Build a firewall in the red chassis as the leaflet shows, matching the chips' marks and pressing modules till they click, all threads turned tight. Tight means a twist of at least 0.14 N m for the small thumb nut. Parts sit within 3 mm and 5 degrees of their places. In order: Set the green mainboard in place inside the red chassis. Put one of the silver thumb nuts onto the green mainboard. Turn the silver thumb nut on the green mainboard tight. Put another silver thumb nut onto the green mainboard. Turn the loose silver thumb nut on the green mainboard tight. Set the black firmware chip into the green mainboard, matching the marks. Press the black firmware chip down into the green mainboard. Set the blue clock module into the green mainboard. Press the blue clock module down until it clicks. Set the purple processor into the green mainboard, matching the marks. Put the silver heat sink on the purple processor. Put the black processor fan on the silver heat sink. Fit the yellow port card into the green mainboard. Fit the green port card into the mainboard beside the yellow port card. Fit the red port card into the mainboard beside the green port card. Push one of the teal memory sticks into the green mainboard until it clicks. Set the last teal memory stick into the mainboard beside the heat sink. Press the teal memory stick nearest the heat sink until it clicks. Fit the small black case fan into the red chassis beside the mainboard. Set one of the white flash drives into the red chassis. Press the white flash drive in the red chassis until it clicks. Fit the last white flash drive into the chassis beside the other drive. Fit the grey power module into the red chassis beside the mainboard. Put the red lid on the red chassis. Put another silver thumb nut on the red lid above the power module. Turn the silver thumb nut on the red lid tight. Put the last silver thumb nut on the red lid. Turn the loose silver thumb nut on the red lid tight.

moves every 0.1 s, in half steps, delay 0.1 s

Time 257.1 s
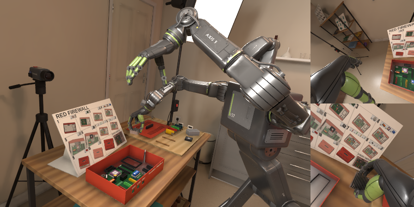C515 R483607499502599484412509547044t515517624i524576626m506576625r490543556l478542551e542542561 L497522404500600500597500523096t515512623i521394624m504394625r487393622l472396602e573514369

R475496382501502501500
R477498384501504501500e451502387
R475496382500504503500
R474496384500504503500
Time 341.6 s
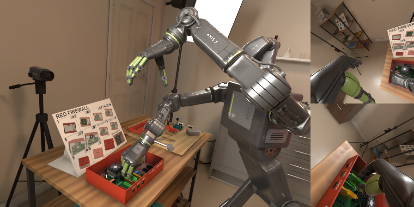C515 R486623423474596512448497415006t515535624i524555625m506556626r490543556l478542551e532564511 L497522404500600500597500523096t515512623i521394624m504394625r487393622l472396602e573513369

hold
hold
hold
R502498504
R502496507
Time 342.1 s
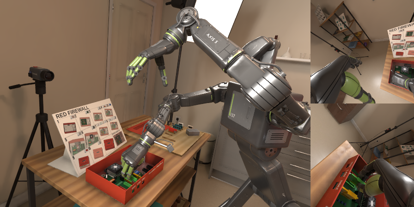C515 R486623423474596512448497415006t515535624i524555625m506556626r490543556l478542551e532564511 L497522404500600500597500523096t515512623i521394624m504394625r487393622l472396602e573513369

hold
hold
hold
R501498501497502497500
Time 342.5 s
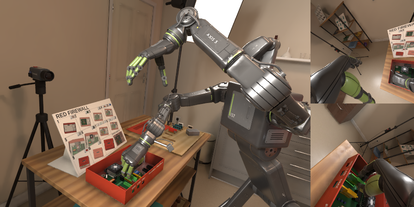C515 R486623424474596512448497415006t515535624i524555625m506556626r490543556l478542551e532564512 L497522404500600500597500523096t515512623i521394624m504394625r487393622l472396602e573513369

R501498501494502497500e499496501
R501498501493504496500
R501496501494504495500
hold
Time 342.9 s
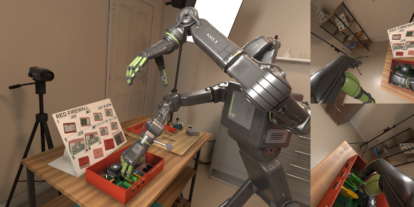C515 R486623424478597509445495416006t515535624i524555625m506556626r490543556l478542551e532563512 L497522404500600500597500523096t515512623i521394624m504394625r487393622l472396602e573513369

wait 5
R503498500
hold
hold
hold
R504500501
R507504501
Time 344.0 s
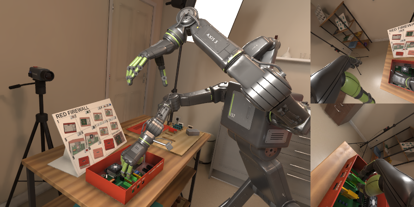C515 R487623424478597509445495416006t515535624i524555625m506556626r490543556l478542551e532563512 L497522404500600500597500523096t515512623i521394624m504394625r487393622l472396602e573513369

R507506501500500503500
R504506501
R504504501500500500500
R501504501
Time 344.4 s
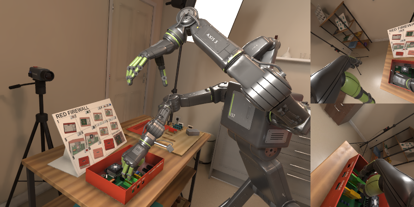C515 R487625424477597509445495416006t515535624i524555625m506556626r490543556l478542551e533565512 L497522404500600500597500523096t515512623i521394624m504394625r487393622l472396602e573513369

R501504501
R501504501
R501504501
R503506503
